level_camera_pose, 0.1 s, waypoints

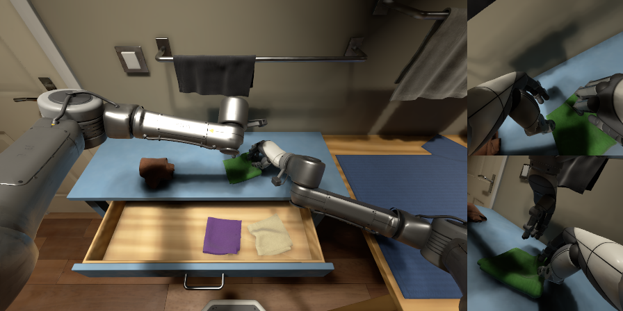R 73 554 486, -41 85 32, -36 -47 80, 8, tips 16 38 134, 25 63 135, 6 63 135, -11 64 132. L -4 518 511, 3 99 -11, 23 -12 -97, 46, tips 14 -20 134, 25 -82 135, 7 -82 135, -11 -82 131. Base. Head 0 47. Camera 1412, 0 73 68, 100 0 0
R518638371459585532464453580008t500500500i500500500m500500500r500500500 L499629378503599489523488403046t500500500i500500500m500500500r500500500 B500500500 E500500

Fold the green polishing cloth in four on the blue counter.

Ri500501499 L494626373501600496520496402053t500503500i500497500m500496500r500496500 E499500
